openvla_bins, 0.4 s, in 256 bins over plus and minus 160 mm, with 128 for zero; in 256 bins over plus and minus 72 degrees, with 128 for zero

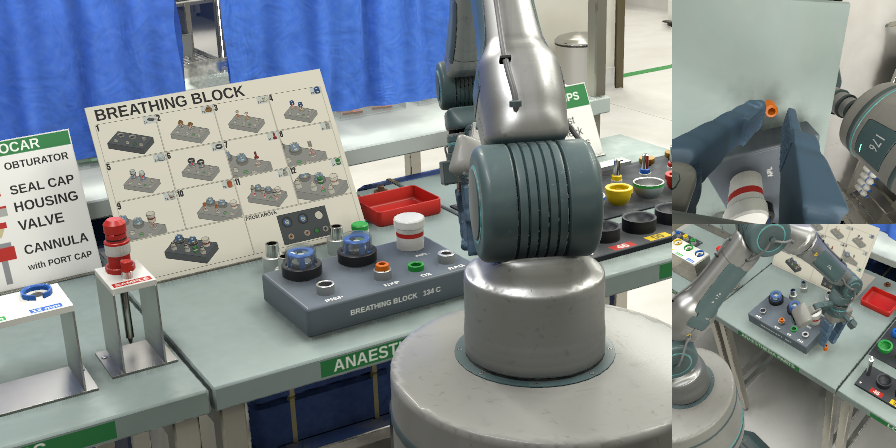R 216 35 1704, 10 99 4, 9 3 -100, 24. Base. Camera 673, -6 -94 -34

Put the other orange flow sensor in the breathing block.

129 130 129 128 128 128 69 128 128 128
